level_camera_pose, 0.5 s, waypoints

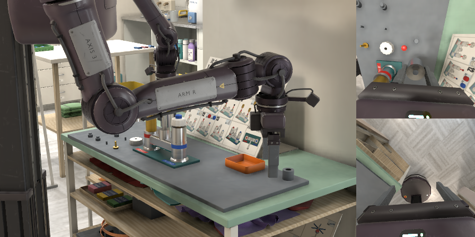R 195 430 1238, 0 100 0, -4 0 -100, 110. L -47 506 1959, 0 100 0, 80 0 59, 45. Base. Camera 608, 0 25 97, 100 2 0
R549608559500600500496500400110 L488626740500600500580500559045 B500500500

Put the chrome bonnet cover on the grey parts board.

R549607560 L489640742500600500580500560058 B500500499
